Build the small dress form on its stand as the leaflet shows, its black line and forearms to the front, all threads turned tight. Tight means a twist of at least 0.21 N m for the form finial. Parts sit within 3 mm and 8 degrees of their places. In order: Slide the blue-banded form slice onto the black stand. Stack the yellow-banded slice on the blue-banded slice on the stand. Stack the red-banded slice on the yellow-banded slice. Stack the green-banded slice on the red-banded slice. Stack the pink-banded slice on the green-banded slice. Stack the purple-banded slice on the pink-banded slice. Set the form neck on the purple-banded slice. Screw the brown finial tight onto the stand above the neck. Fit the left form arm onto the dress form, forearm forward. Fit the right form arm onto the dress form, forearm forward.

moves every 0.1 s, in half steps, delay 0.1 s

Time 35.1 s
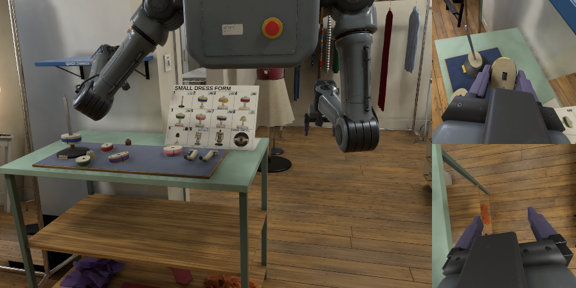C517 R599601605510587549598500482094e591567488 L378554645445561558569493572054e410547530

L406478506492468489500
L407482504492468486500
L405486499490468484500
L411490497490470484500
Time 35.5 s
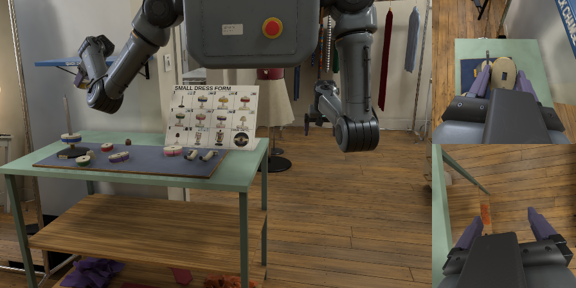C517 R599601604510587549598500482094e591567488 L357549647440569539548492587054e412546549

L420496494493472484500
L442500494496480487500
L465500495497488491500
L483500497
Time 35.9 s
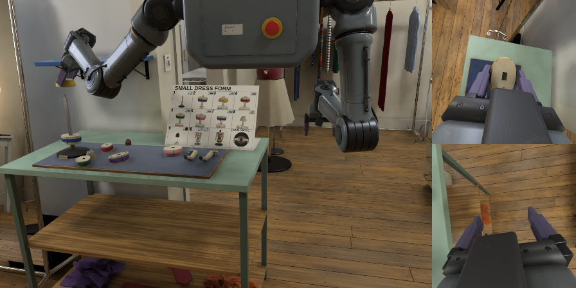C517 R599601605509587549598500482094e591567488 L340547646442578523529493596054e408537561

hold
L500500500
L500500500500500500500
L500502500
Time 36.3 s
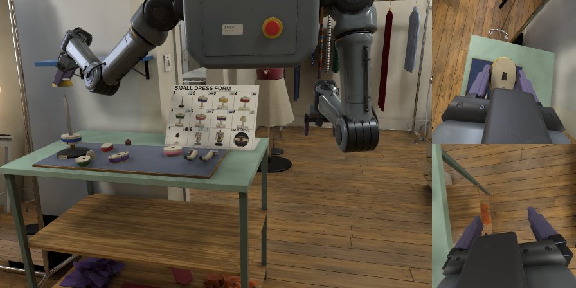C517 R599601604509587549598500482094e591567488 L338547646443579522527493596054e407535562

L503508500
L503518500
L503530500
L501538499e495502486
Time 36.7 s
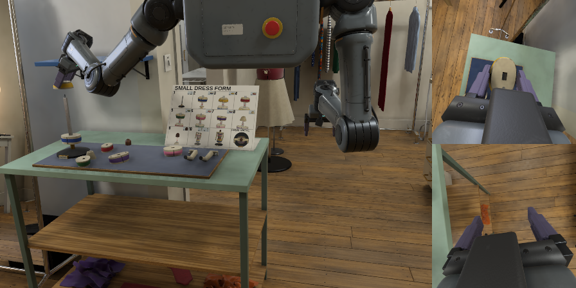C517 R599601604509587549598500482094e591567488 L338550646443579522526493596054e407536561

L501538499
L500532500
L501534501
L500540500
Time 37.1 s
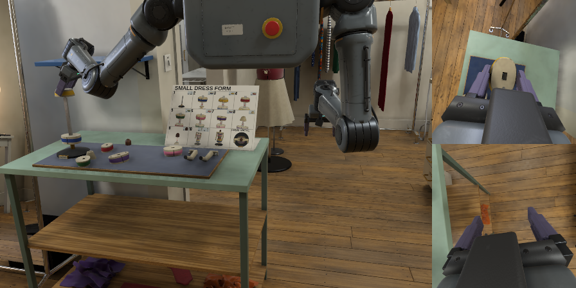C517 R599601604509587549598500482094e591567488 L338558646443579521526493596054e406537558

L501554499
L500570500
L500584500
L501590499
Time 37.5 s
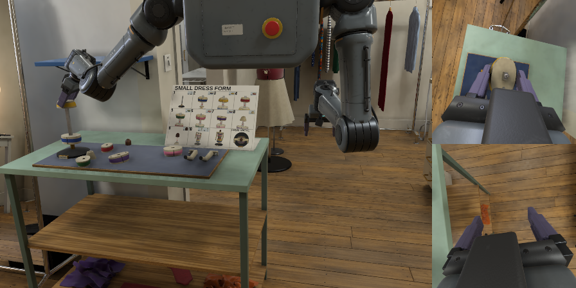C517 R599601604509587549598500482094e591567488 L338575646443579521526493596054e405538553

L501592499
L500590500
L500580500e501498504
L501568499500500500519e503500509
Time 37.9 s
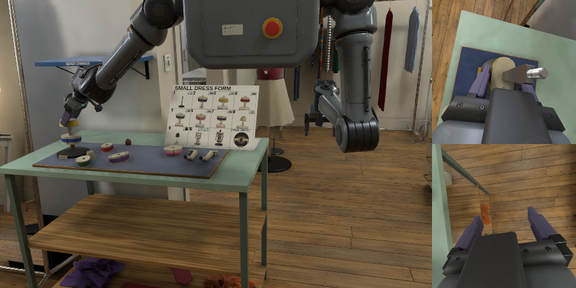C517 R599601604510587549598500482094e591567488 L338594645443579521526493596054e406539553

L500544500e504502507
L503524500
L500508500
hold
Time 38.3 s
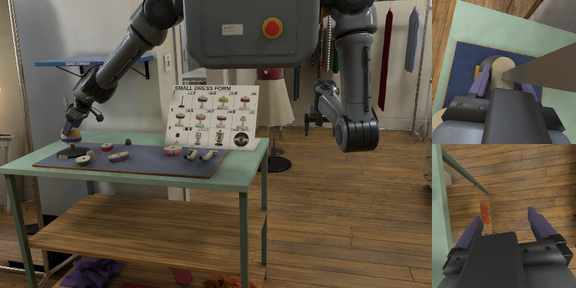C517 R599601604509587549598500482094e591567488 L338601646443579522526493596054e406539554

hold
hold
hold
hold
hold
